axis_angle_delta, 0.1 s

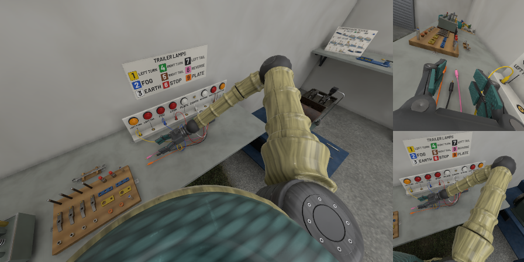R 623 -39 83, 2 94 -34, 100 0 5, 62. Base. Head -26 49. Camera 121 -35 746, 59 -29 -76, -44 -90 0

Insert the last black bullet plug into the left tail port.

position: -0.1 0.7 -1.3; rotation: 0.08 0.93 -0.35 2.9
base: 0.0 0.0 0.0
head: 0.1 0.0
